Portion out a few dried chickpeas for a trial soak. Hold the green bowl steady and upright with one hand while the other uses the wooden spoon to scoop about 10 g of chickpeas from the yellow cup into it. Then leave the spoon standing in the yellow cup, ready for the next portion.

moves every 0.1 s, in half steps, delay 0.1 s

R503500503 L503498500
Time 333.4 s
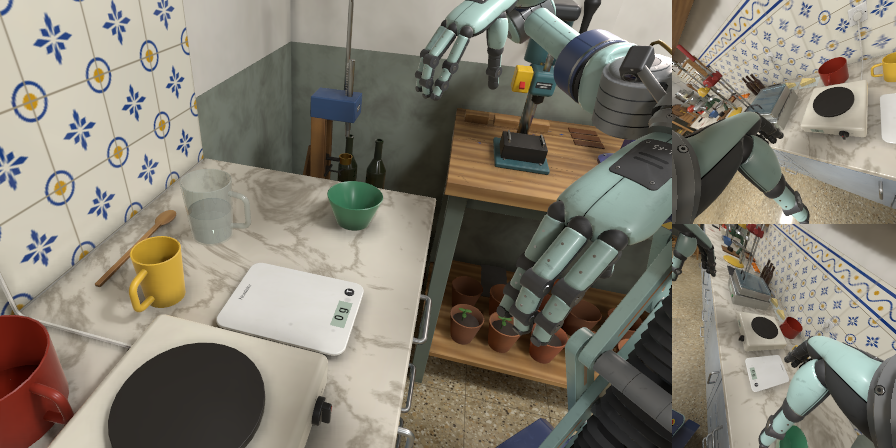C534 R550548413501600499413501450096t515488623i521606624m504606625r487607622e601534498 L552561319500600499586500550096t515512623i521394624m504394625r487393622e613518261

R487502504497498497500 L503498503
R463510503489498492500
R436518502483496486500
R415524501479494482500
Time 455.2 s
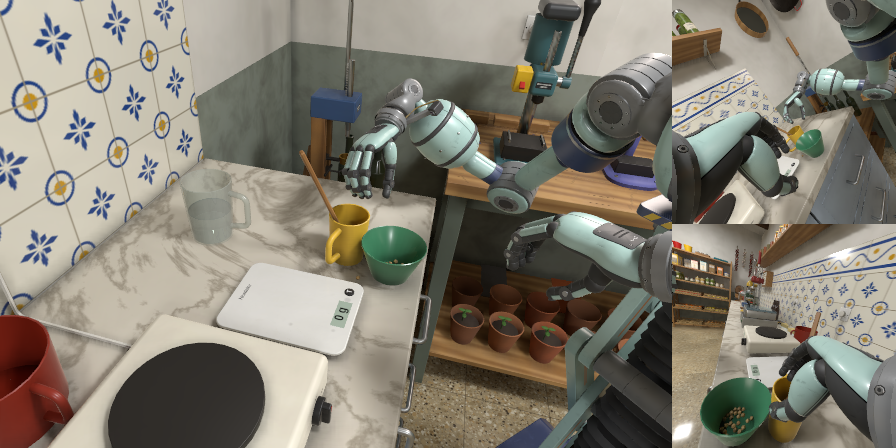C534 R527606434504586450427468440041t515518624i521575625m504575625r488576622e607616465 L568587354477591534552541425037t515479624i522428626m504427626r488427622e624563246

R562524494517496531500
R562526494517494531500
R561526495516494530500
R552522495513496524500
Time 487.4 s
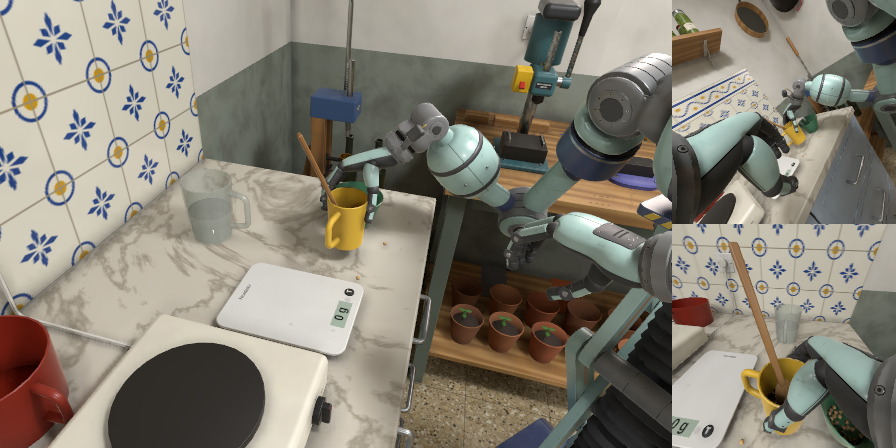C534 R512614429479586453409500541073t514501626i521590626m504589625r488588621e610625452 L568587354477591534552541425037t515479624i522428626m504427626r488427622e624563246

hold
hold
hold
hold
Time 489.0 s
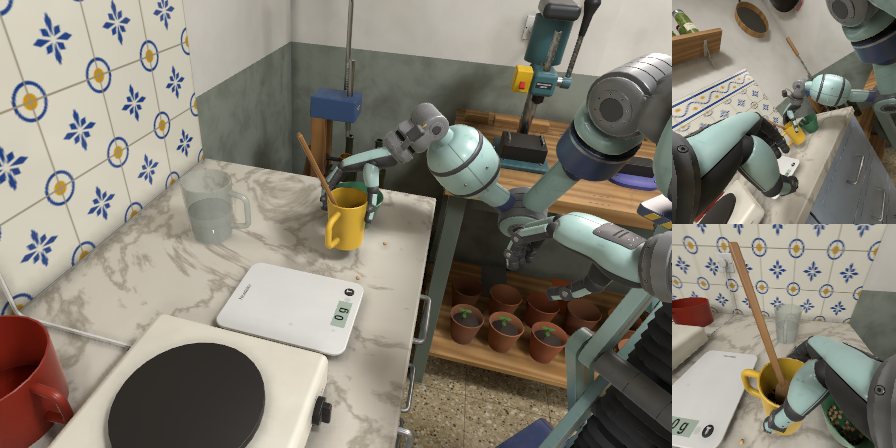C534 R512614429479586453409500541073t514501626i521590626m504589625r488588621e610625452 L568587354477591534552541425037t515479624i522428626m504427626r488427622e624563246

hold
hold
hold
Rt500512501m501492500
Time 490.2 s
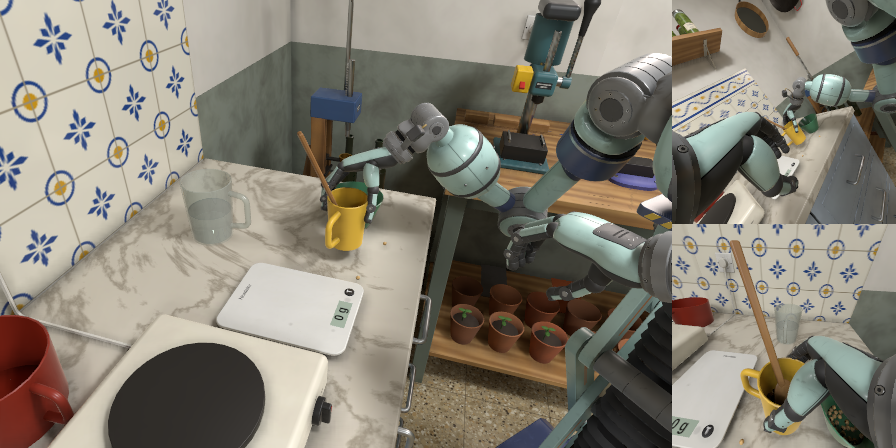C534 R512614429479586453409500541072t514502626i521589626m504589626r488588621e610625452 L568587354477591534552541425037t515479624i522428626m504427626r488427622e624563246

hold
hold
hold
Rt501512502
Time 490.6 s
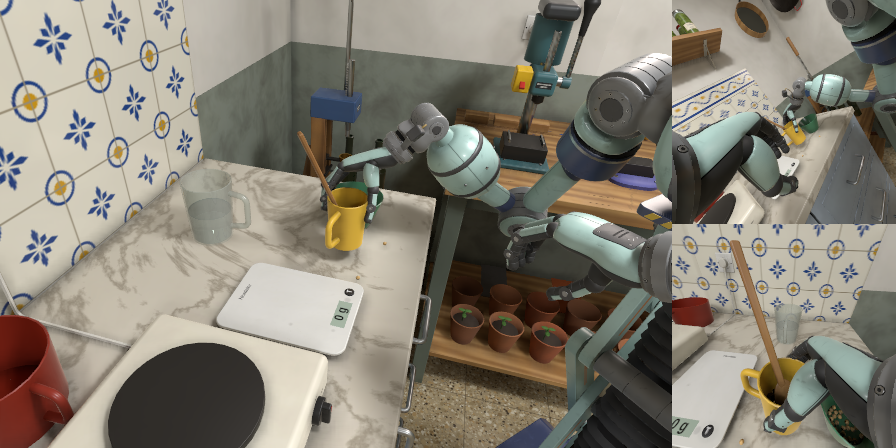C534 R512614429479586453409500541072t514502626i521589626m504589626r488588621e610625452 L568587354477591534552541425037t515479624i522428626m504427626r488427622e624563246

hold
hold
hold
hold
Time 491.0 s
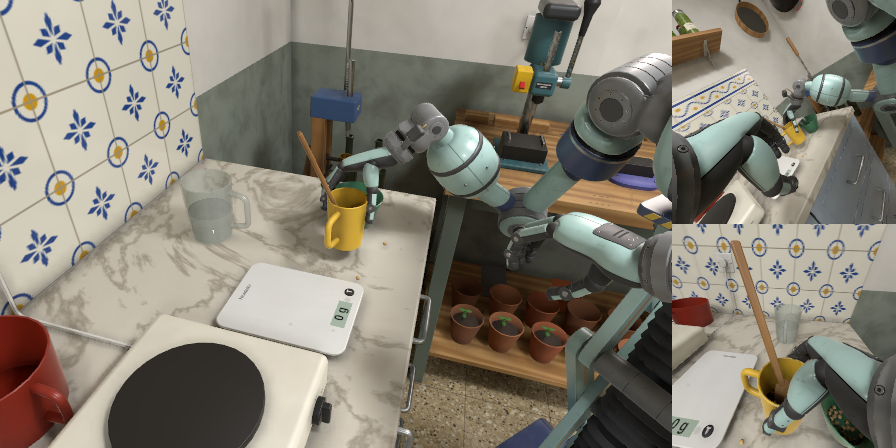C534 R512614429479586453409500541075t515499626i521590626m504589626r488588621e610625452 L568587354477591534552541425037t515479624i522428626m504427626r488427622e624563246

hold
hold
hold
hold
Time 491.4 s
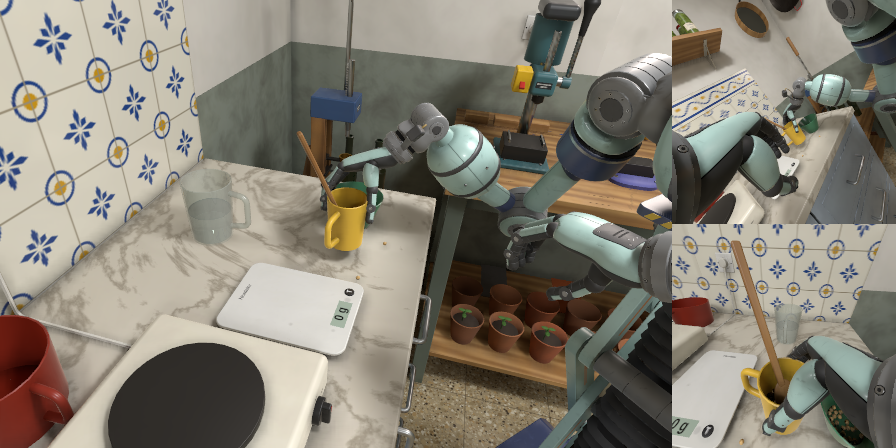C534 R512614429479586453409500541075t515499626i521590626m504589626r488588621e610625452 L568587354477591534552541425037t515479624i522428626m504427626r488427622e624563246

hold
hold
hold
hold
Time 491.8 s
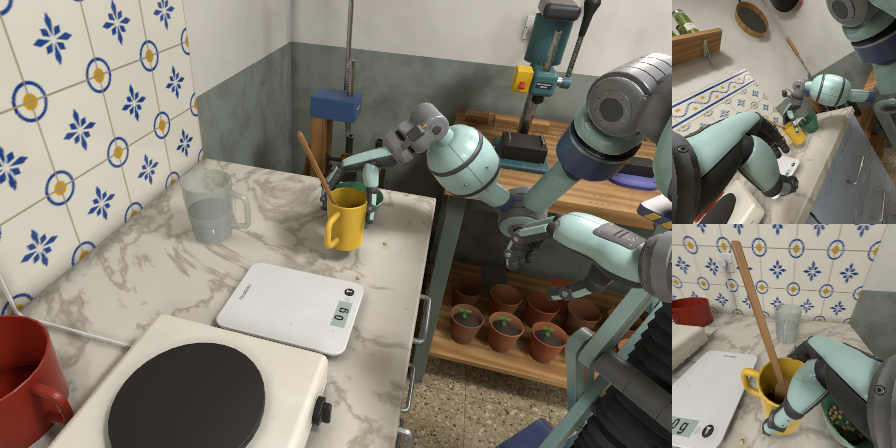C534 R512614429479586453409500541075t515499626i521590626m504589626r488588621e610625452 L568587354477591534552541425037t515479624i522428626m504427626r488427622e624563246

hold
hold
hold
R482490490499492499500
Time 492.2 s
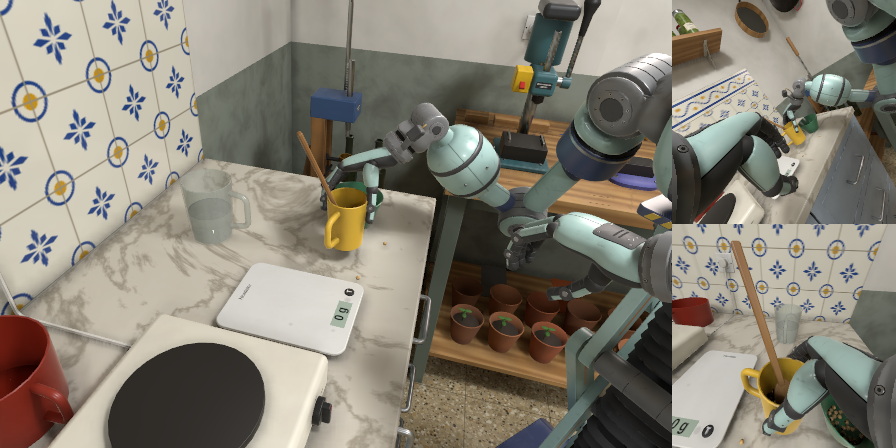C534 R512614429479586453409500541075t515499626i521590626m504589626r488588621e610625452 L568587354477591534552541425037t515479624i522428626m504427626r488427622e624563246

R459480476499484499500
R439472465500478500500
R426470458501474501500
R420468456501474501500
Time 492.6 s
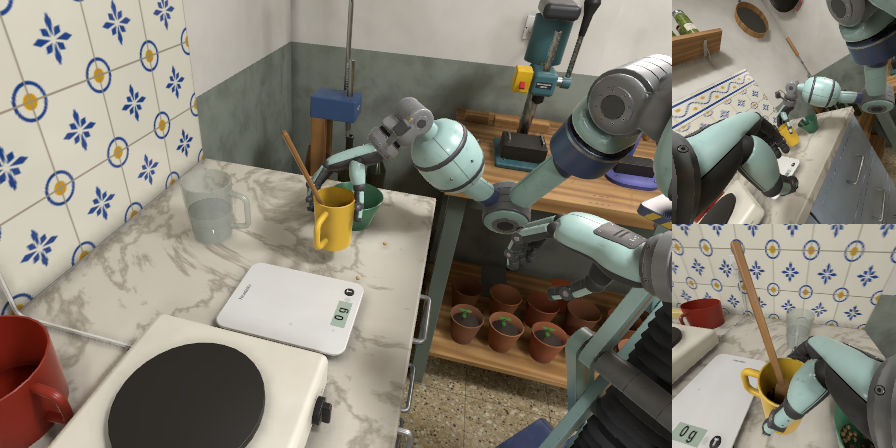C534 R503610424485586451405501531075t515499626i521590626m504589626r488588621e598622454 L568587354477591534552541425037t515479624i522428626m504427626r488427622e624563246

R418466456499474501500
R418470458499476501500
R418478458499478501500
R416484460499482501500
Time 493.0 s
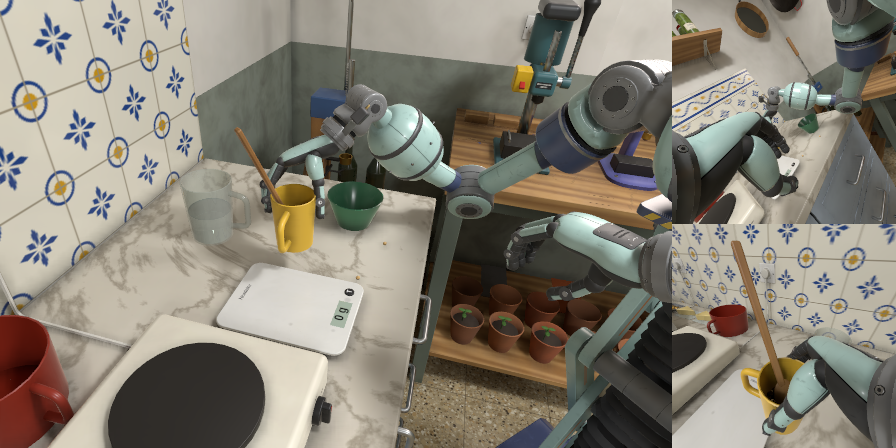C534 R485604414494586449401500512075t515499626i521590626m504589626r488588621e577613454 L568587354477591534552541425037t515479624i522428626m504427626r488427622e624563246

R413490463499486501500
R412496464499488501500
R413502465500492503500
R415512470
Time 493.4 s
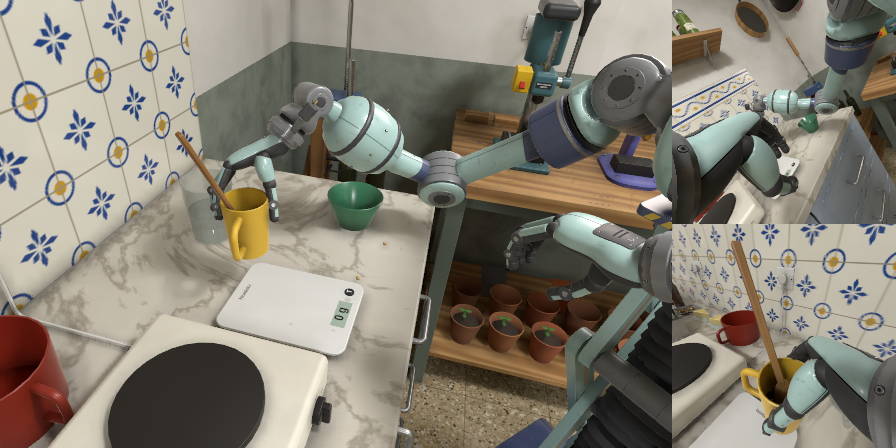C534 R466603405501586449400501499075t515499626i521590626m504589626r488588621e560603448 L568587354477591534552541425037t515479624i522428626m504427626r488427622e624563246

R415520473499502501500
R418530475499508501500
R421536478500510503500
R429540481501510501500
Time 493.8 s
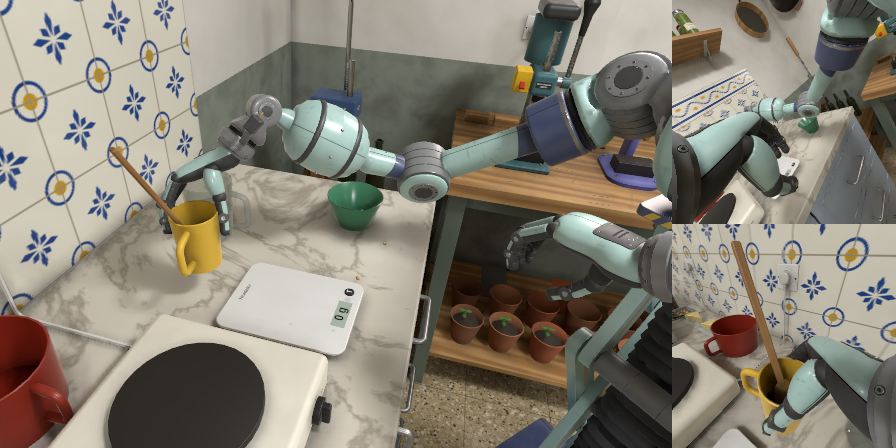C534 R446607399501586448400501499075t515499626i521590626m504589626r488588621e548594438 L568587354477591534552541425037t515479624i522428626m504427626r488427622e624563246

R442538485500510500500
R466534489499508501500
R487530493
R503526497
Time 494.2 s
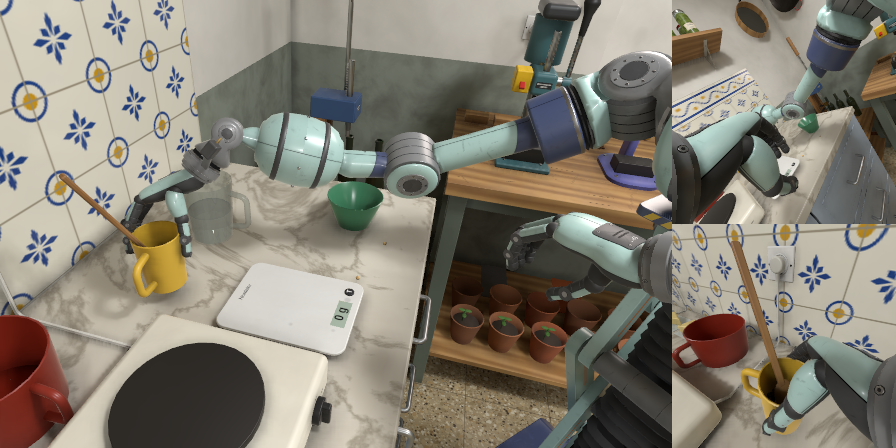C534 R432616395498586448400501506075t515499626i521590626m504589626r488588621e541586428 L568587354477591534552541425037t515479624i522428626m504427626r488427622e624563246

R508522500
R508520500501502501500
R508514500t501511502i500494501m499494500
R508506500t500504500i500498500m500498500
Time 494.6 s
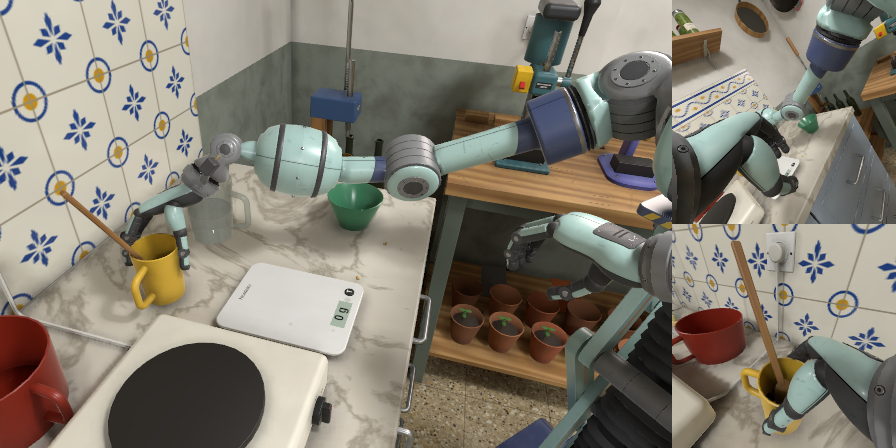C534 R431622395497586449400500506075t515499626i521590626m504589626r488588621e541587426 L568587354477591534552541425037t515479624i522428626m504427626r488427622e624563246

R510502501t500501500i500499500m501500500
Rt499501500i500499500m501500500r500501500
Ri500501500m500501500r500502500
R507500501499500499500t500500501
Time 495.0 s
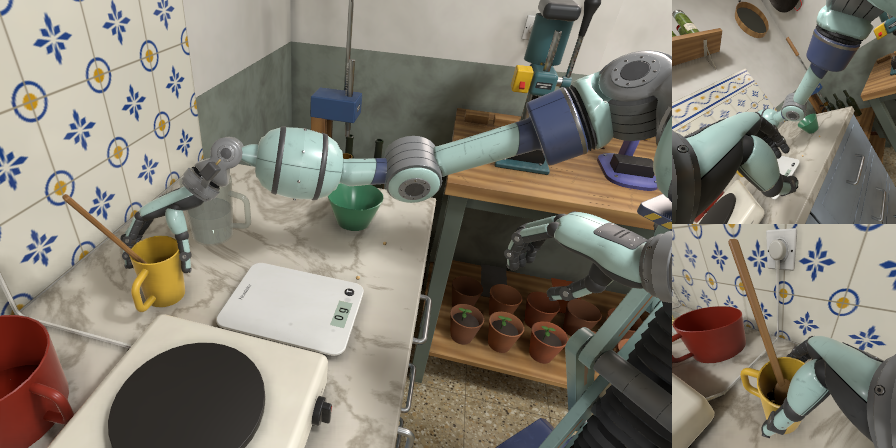C534 R431623395496586449400500507079t515497625i521591626m505591626r488588621e541587426 L568587354477591534552541425037t515479624i522428626m504427626r488427622e624563246

Rt500499500i500503501m500503500r500504500
R508498500t500497499i500508500m500509499r500509500
Rt500497499i499509499m499516499r500513500
Rt500495498i499509497m499512499
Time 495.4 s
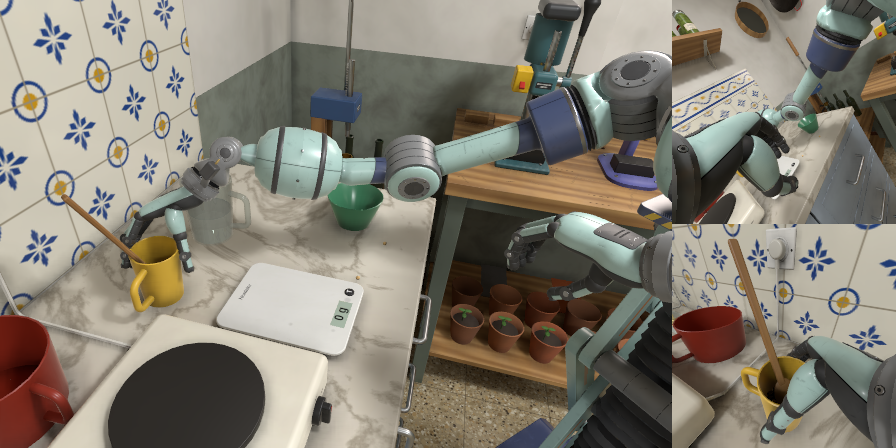C534 R431623395497586449400500507089t515493624i521599626m505595626r488594622e541587426 L568587354477591534552541425037t515479624i522428626m504427626r488427622e624563246

Rt500496499i500507497r500508500
Ri500505498
Rm500499500
Ri500503498
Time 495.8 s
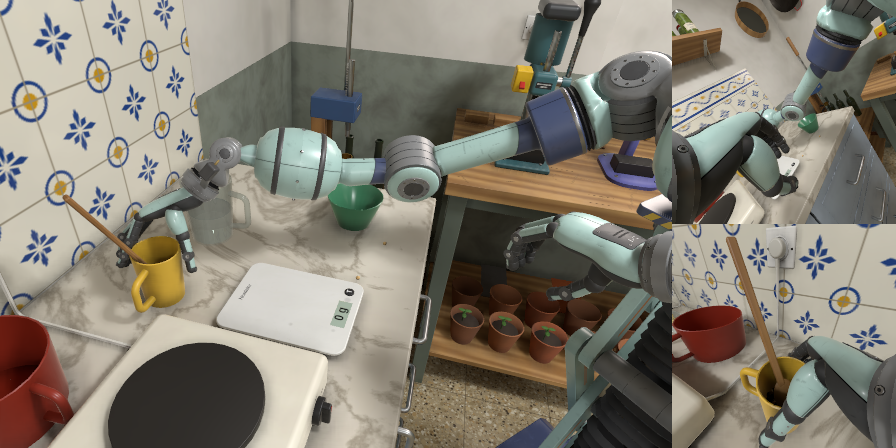C534 R431623395497586449400501506096t515488623i521606624m504607625r487606622e541587426 L568587354477591534552541425037t515479624i522428626m504427626r488427622e624563246

Ri500499500
Ri500498501
hold
Ri501502499
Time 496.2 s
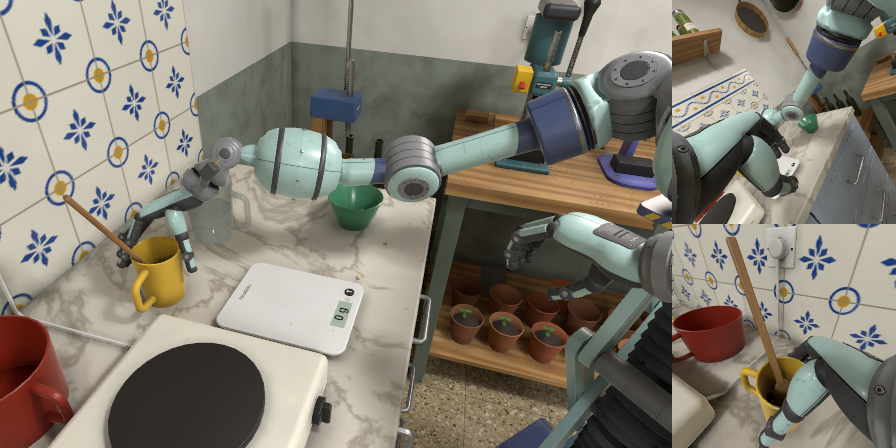C534 R431623395497586449400501506096t515488623i520604625m504606625r487607622e541587426 L568587354477591534552541425037t515479624i522428626m504427626r488427622e624563246

hold
hold
hold
Ri500504499
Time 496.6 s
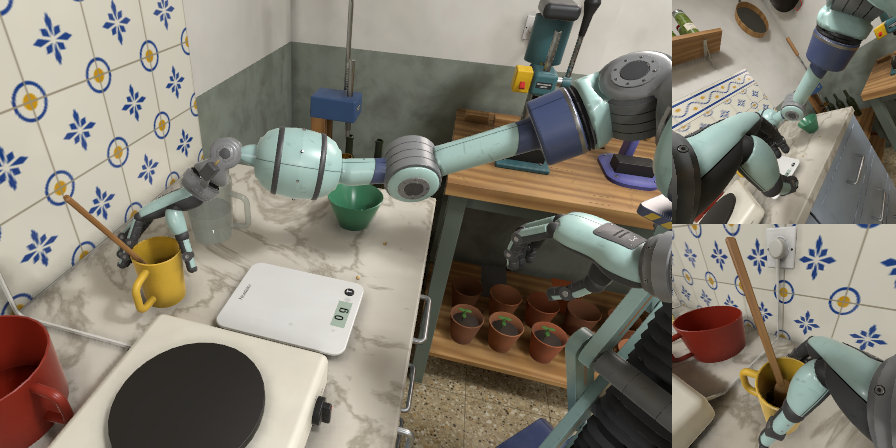C534 R431623395497586449400501506096t515488623i521603625m504606625r487607622e541587426 L568587354477591534552541425037t515479624i522428626m504427626r488427622e624563246

hold
hold
hold
Ri500499500
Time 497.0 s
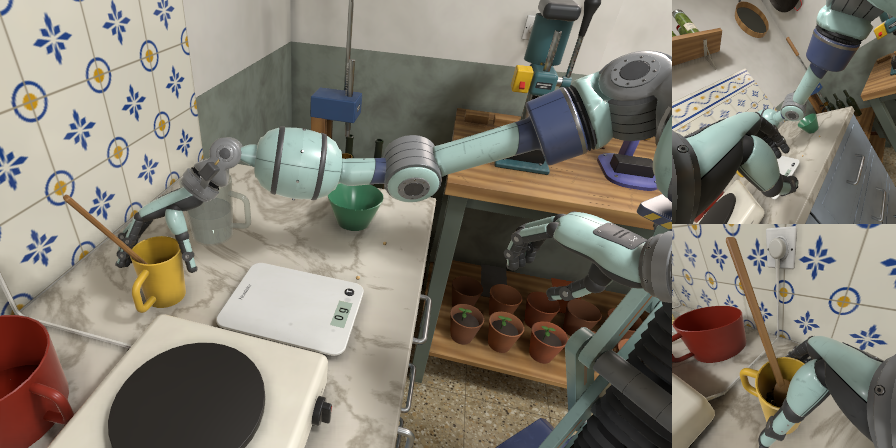C534 R431623395497586449400501506096t515487623i521606624m504606625r487607622e541587426 L568587354477591534552541425037t515479624i522428626m504427626r488427622e624563246

hold
hold
hold
hold
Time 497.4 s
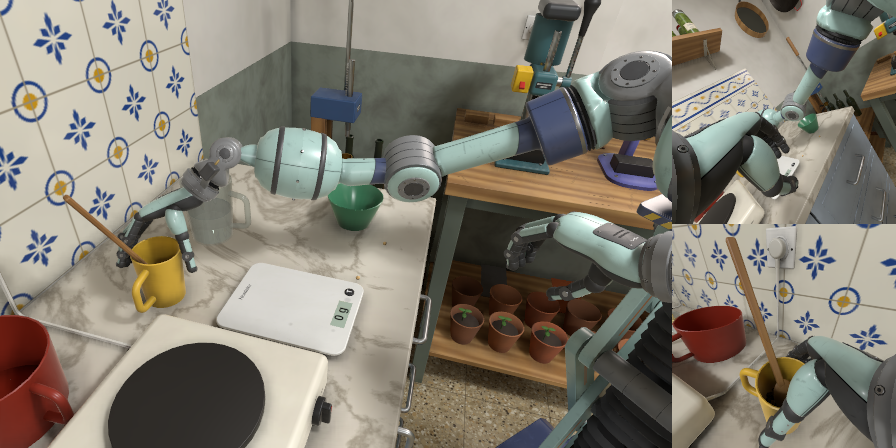C534 R431623395497586449400500506096t515487623i521605624m504606625r487607622e541587426 L568587354477591534552541425037t515479624i522428626m504427626r488427622e624563246

hold
hold
hold
hold
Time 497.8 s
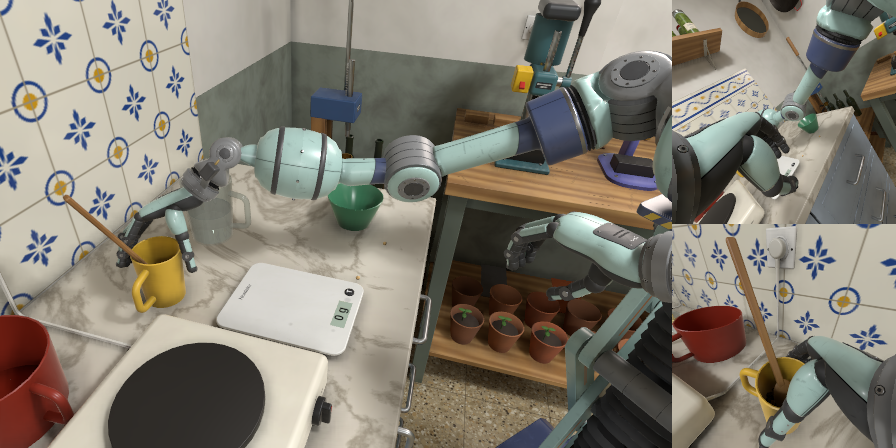C534 R431623395497586449400501506096t515487623i521605624m504606625r487607622e541587426 L568587354477591534552541425037t515479624i522428626m504427626r488427622e624563246

hold
hold
hold
hold
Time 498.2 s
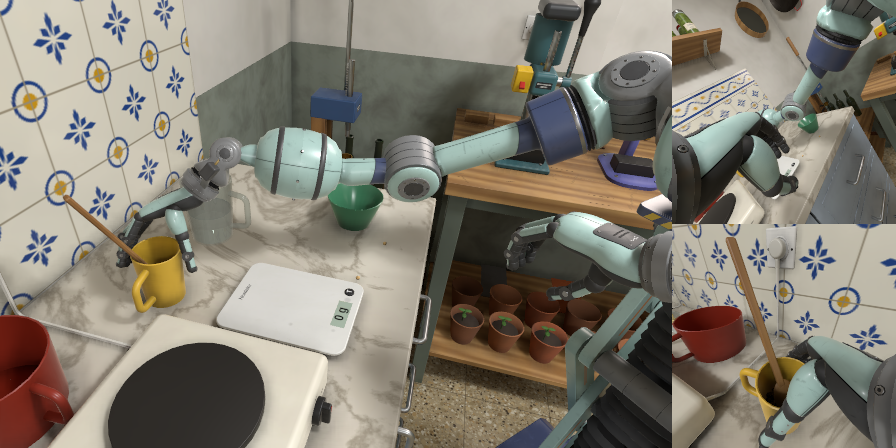C534 R431623395497586449400500506096t515487623i521605624m504606625r487607622e541587426 L568587354477591534552541425037t515479624i522428626m504427626r488427622e624563246

hold
hold
hold
hold
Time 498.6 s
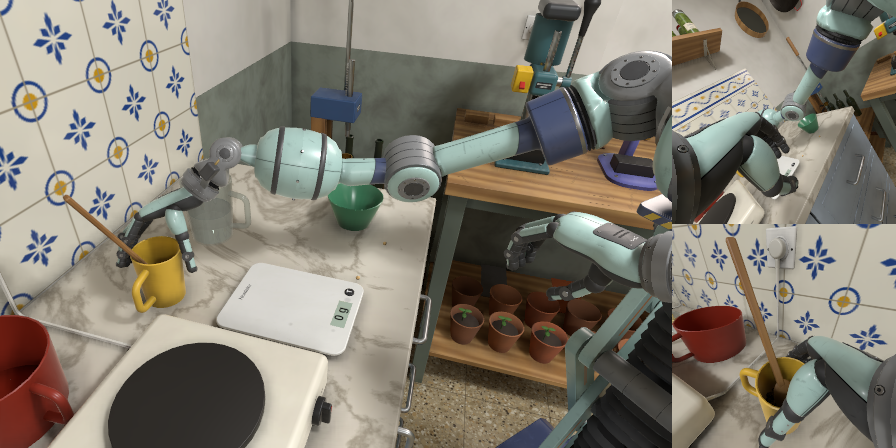C534 R431623395497586449400500506096t515487623i521605624m504606625r487607622e541587426 L568587354477591534552541425037t515479624i522428626m504427626r488427622e624563246

hold
hold
hold
hold
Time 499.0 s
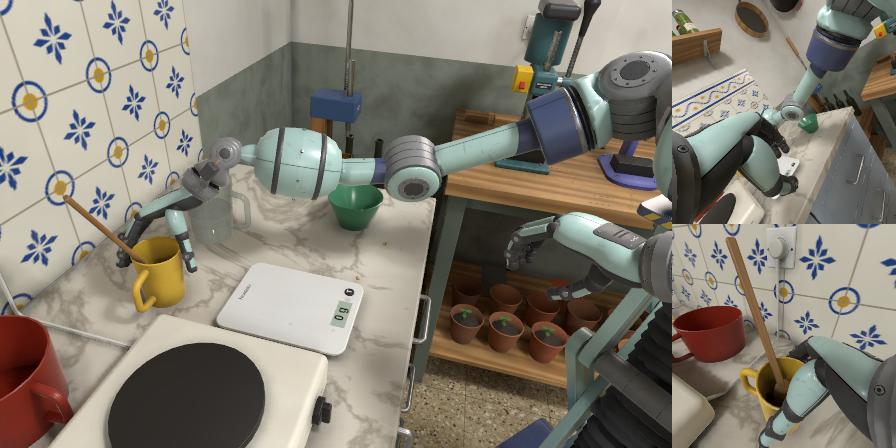C534 R431623395497586449400500506096t515487623i521605624m504606625r487607622e541587426 L568587354477591534552541425037t515479624i522428626m504427626r488427622e624563246

hold
hold
hold
hold
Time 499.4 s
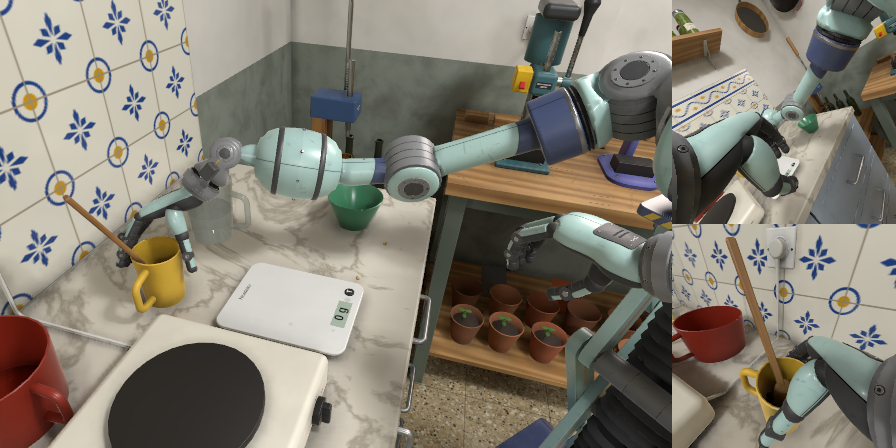C534 R431623395497586449400500506096t515487623i521605624m504606625r487607622e541587426 L568587354477591534552541425037t515479624i522428626m504427626r488427622e624563246

hold
hold
hold
hold
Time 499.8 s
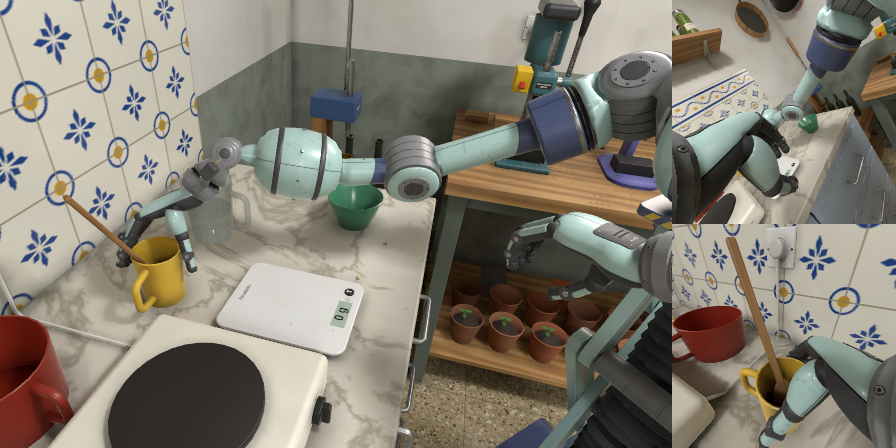C534 R431623395497586449400500506096t515487623i521605624m504606625r487607622e541587426 L568587354477591534552541425037t515479624i522428626m504427626r488427622e624563246

hold
hold
hold
hold
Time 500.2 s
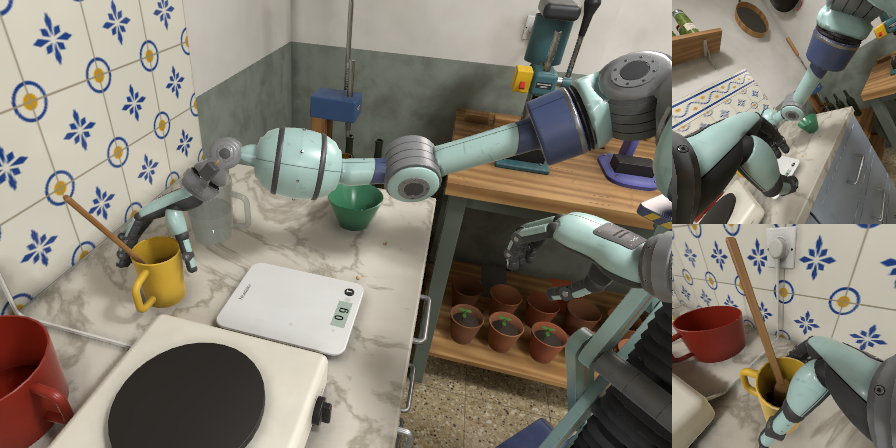C534 R431623395497586449400500506096t515487623i521605624m504606625r487607622e541587426 L568587354477591534552541425037t515479624i522428626m504427626r488427622e624563246

hold
hold
hold
hold
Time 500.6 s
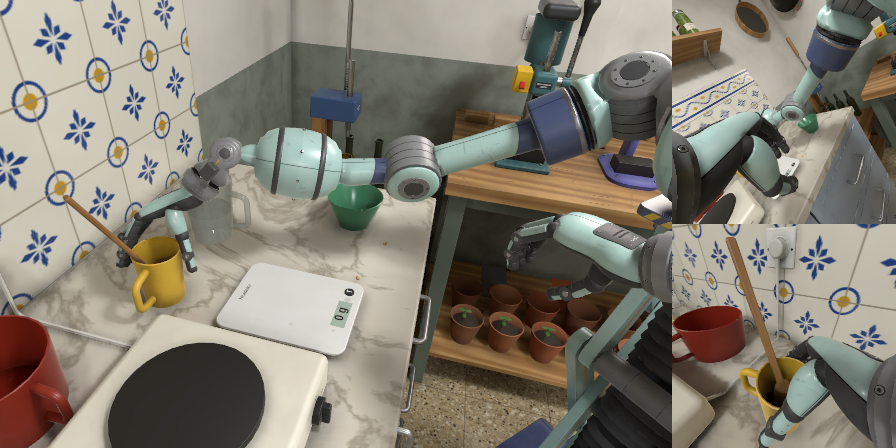C534 R431623395497586449400500506096t515487623i521605624m504606625r487607622e541587426 L568587354477591534552541425037t515479624i522428626m504427626r488427622e624563246

hold
hold
hold
hold
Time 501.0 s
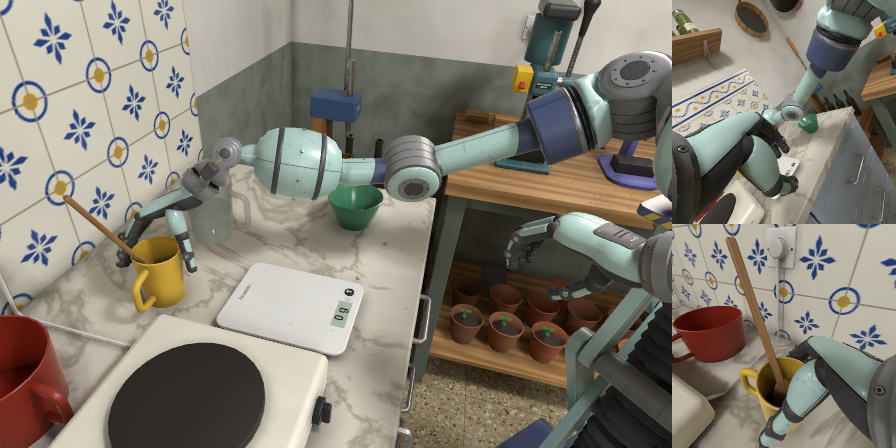C534 R431623395497586449400500506096t515487623i521605624m504606625r487607622e541587426 L568587354477591534552541425037t515479624i522428626m504427626r488427622e624563246

hold
hold
hold
hold
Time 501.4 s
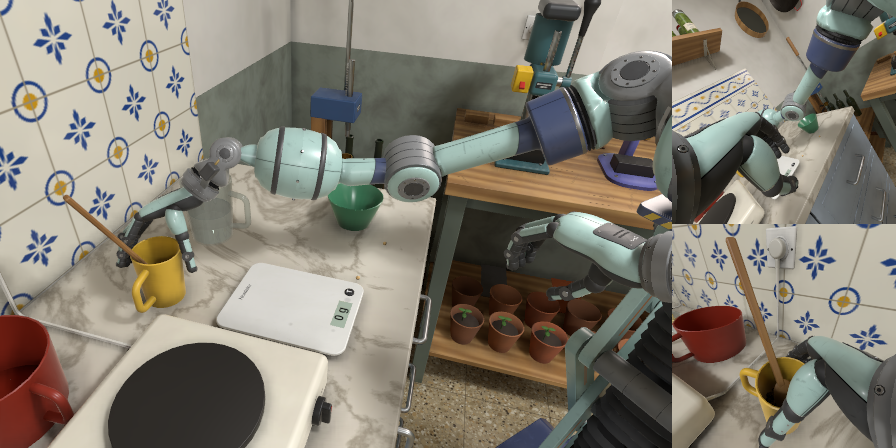C534 R431623395497586449400500506096t515487623i521605624m504606625r487607622e541587426 L568587354477591534552541425037t515479624i522428626m504427626r488427622e624563246

hold
hold
hold
hold
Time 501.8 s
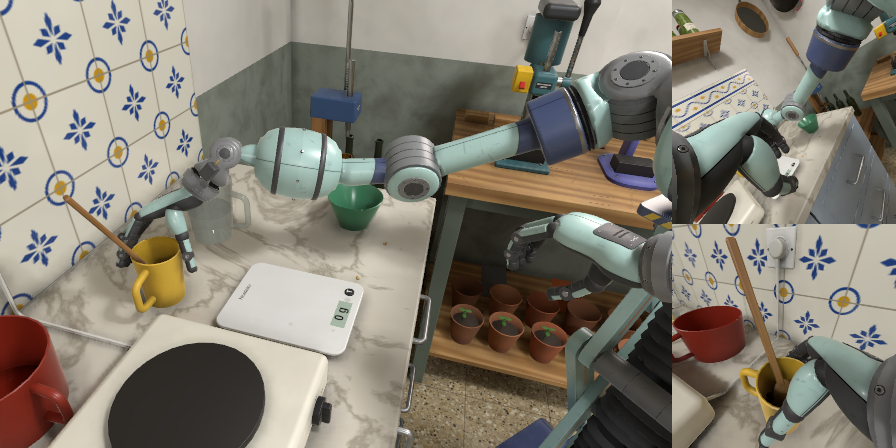C534 R431623395497586449400500506096t515487623i521605624m504606625r487607622e541587426 L568587354477591534552541425037t515479624i522428626m504427626r488427622e624563246

hold
hold
hold
hold
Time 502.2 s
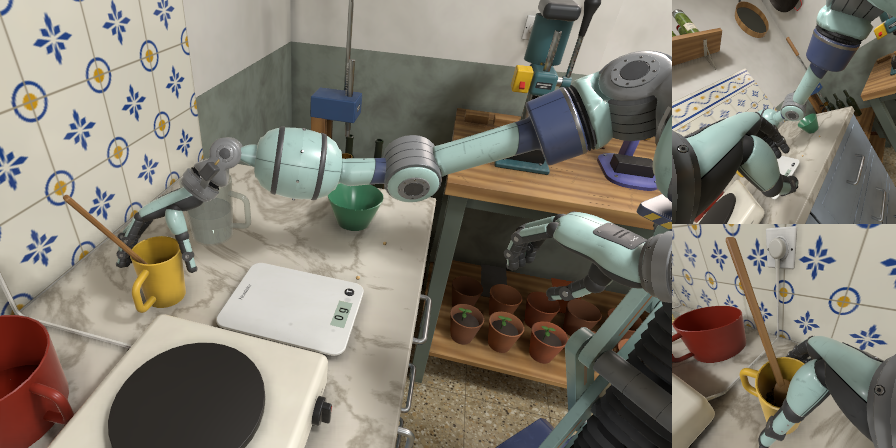C534 R431623395497586449400500506096t515487623i521605624m504606625r487607622e541587426 L568587354477591534552541425037t515479624i522428626m504427626r488427622e624563246

hold
hold
hold
hold
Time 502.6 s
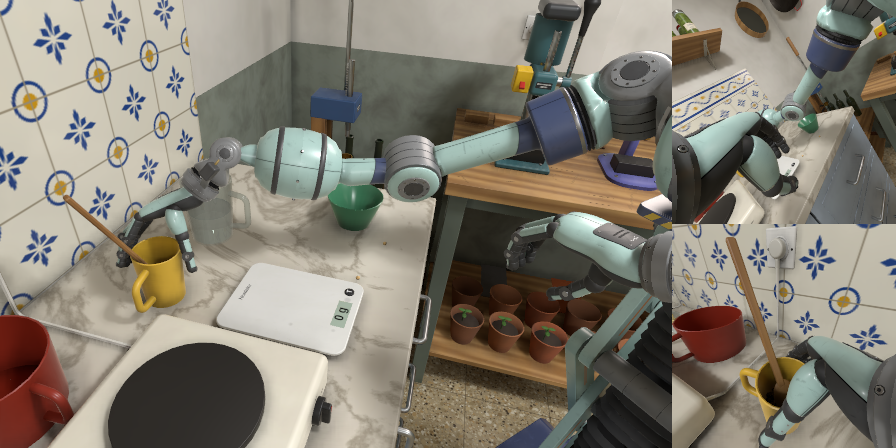C534 R431623395497586449400500506096t515487623i521605624m504606625r487607622e541587426 L568587354477591534552541425037t515479624i522428626m504427626r488427622e624563246

hold
hold
hold
hold
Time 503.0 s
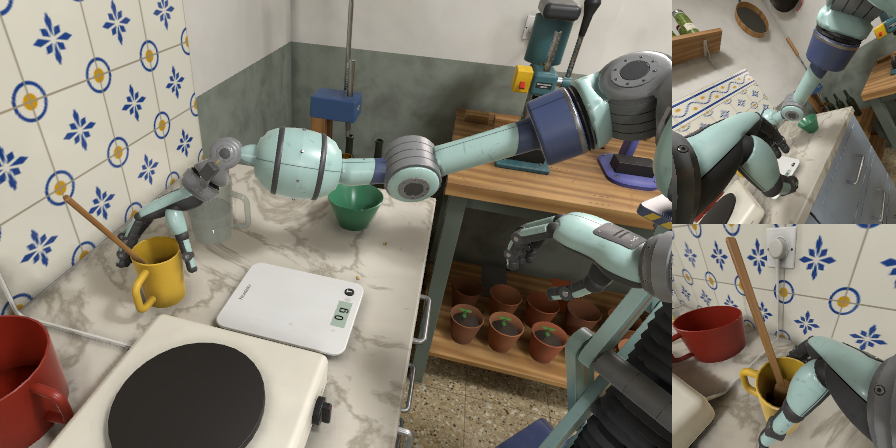C534 R431623395497586449400500506096t515487623i521605624m504606625r487607622e541587426 L568587354477591534552541425037t515479624i522428626m504427626r488427622e624563246

hold
hold
hold
R509482511
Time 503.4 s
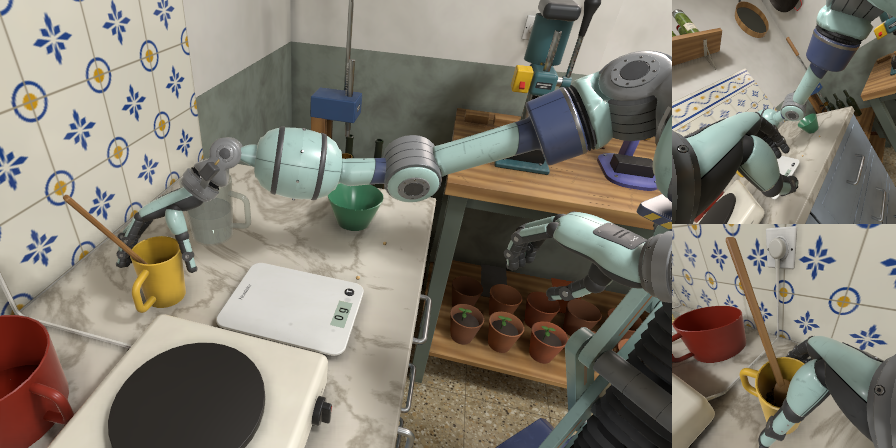C534 R431623395497586449400500506096t515487623i521605624m504606625r487607622e541587426 L568587354477591534552541425037t515479624i522428626m504427626r488427622e624563246

R510464521
R512448531
R512440537
R514438537
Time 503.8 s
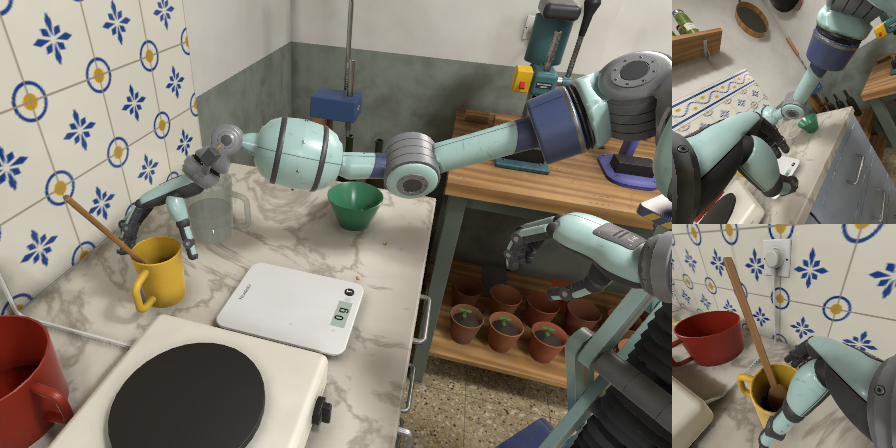C534 R432617399497586449400500506096t515488623i521605624m504606625r487607622e541586429 L568587354477591534552541425037t515479624i522428626m504427626r488427622e624563246

R523438531
R543438522
R561438515
R578440509
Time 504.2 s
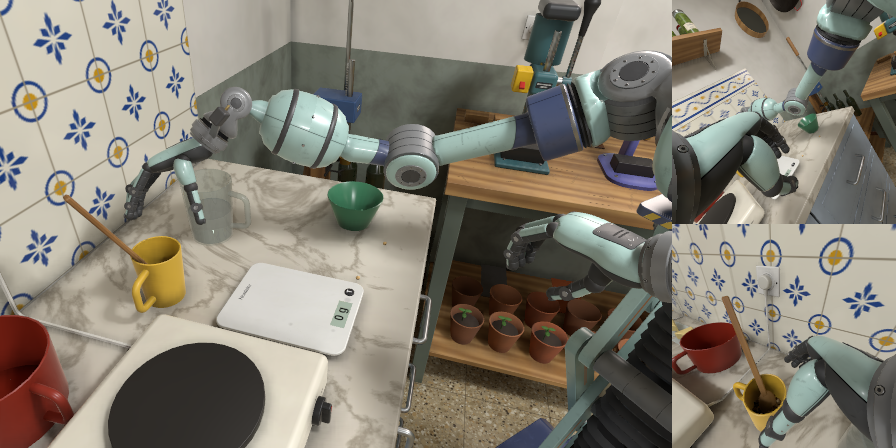C534 R436603405497586449400500507096t515488623i521605624m504606625r487607622e543586435 L568587354477591534552541425037t515479624i522428626m504427626r488427622e624563246

R589440503
R593440499
R591442499
R578452501
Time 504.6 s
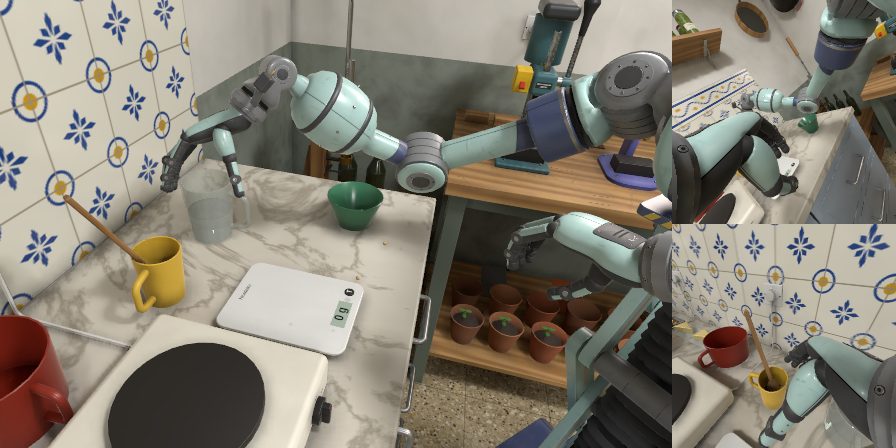C534 R454590406496586449400500507096t515488623i521605624m504606625r487607622e550593445 L568587354477591534552541425037t515479624i522428626m504427626r488427622e624563246

R559464499
R534478500
R513492501500500500500
hold
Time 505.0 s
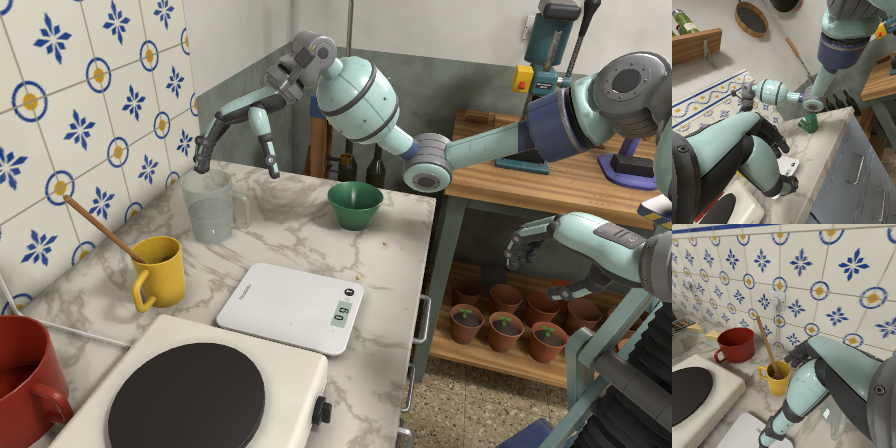C534 R466582406496586449400500507096t515488623i521605624m504606625r487607622e554595449 L568587354477591534552541425037t515479624i522428626m504427626r488427622e624563246

hold
hold
hold
hold
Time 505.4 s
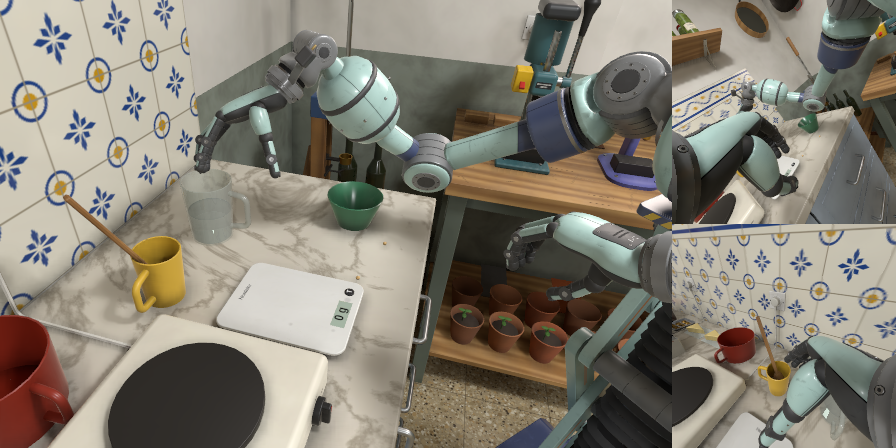C534 R466582406496586449400500507096t515488623i521605624m504606625r487607622e554595449 L568587354477591534552541425037t515479624i522428626m504427626r488427622e624563246

hold
hold
hold
hold
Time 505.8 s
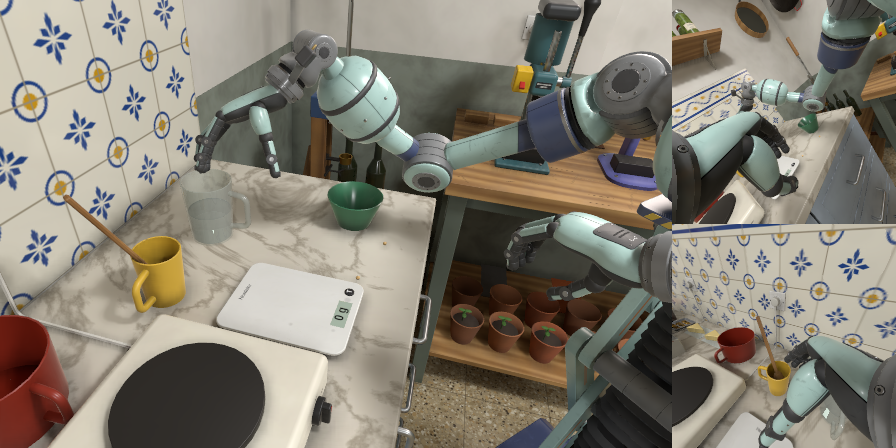C534 R466582406496586449400500507096t515488623i521605624m504606625r487607622e554595449 L568587354477591534552541425037t515479624i522428626m504427626r488427622e624563246

hold
hold
hold
hold
